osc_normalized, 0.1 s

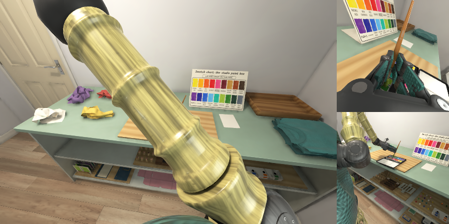R 578 -512 106, -34 -88 -34, -93 36 -1, 9. Base. Head -40 36. Camera 117 -56 572, 62 -52 -59, -64 -77 0

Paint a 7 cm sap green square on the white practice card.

[0.002, 0.000, 0.059, 0.000, 0.000, 0.000, 1.00, 0.000, 0.000, 0.000, 0.000, 0.000]
